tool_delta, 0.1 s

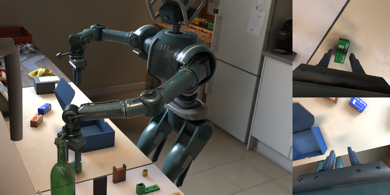R -310 639 1723, 1 100 0, -46 0 89, 40. L -244 794 1216, -1 100 0, -82 0 57, 54. Base. Camera 1602, 2 38 92, 100 -6 0

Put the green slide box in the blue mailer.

R500500500 L500500519500500500500 B500500500
